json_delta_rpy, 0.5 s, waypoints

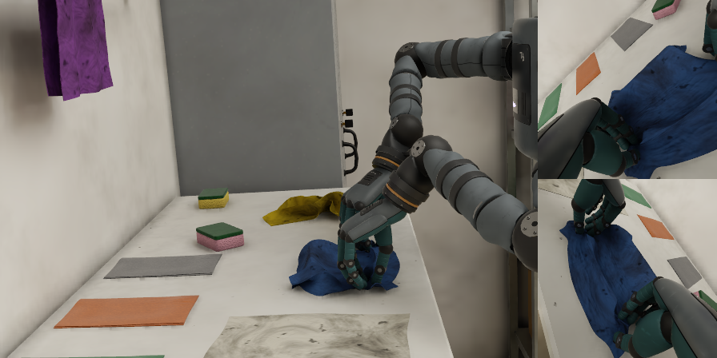R 367 -78 16, 1 0 -100, 81 59 1, 17, tips 15 27 125, 21 57 126, 4 60 125, -12 58 122, -28 60 109. L 379 109 16, 1 0 -100, -100 6 -1, 6, tips 15 -32 125, 21 -52 125, 4 -52 125, -12 -56 122, -28 -56 109. Camera 380 1201 401, 13 -97 -19, -99 -11 -8

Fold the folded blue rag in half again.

{"right": {"position": {"x": -2.1, "y": -1.5, "z": -5.0}, "rotation": {"roll": -0.2, "pitch": 0.4, "yaw": -0.1}, "grip": 0.00, "thumb": {"thumb_x": 0.4, "thumb_y": 6.0, "thumb_z": -0.8}, "index": {"index_x": -0.7, "index_y": -4.7, "index_z": -0.4}, "middle": {"middle_x": 0.0, "middle_y": -10.0, "middle_z": 0.1}, "ring": {"ring_x": 0.0, "ring_y": -10.5, "ring_z": 0.1}, "little": {"little_x": -0.2, "little_y": -10.6, "little_z": 0.1}}, "left": {"position": {"x": -0.8, "y": 1.9, "z": -3.2}, "rotation": {"roll": 0.1, "pitch": 0.4, "yaw": 0.0}, "grip": 0.00, "thumb": {"thumb_x": 3.5, "thumb_y": -34.2, "thumb_z": -14.0}, "index": {"index_x": -1.9, "index_y": 17.7, "index_z": -7.1}, "middle": {"middle_x": 0.7, "middle_y": 10.3, "middle_z": -4.3}, "ring": {"ring_x": 0.0, "ring_y": 9.9, "ring_z": 0.1}, "little": {"little_x": 0.0, "little_y": 7.5, "little_z": 0.0}}}
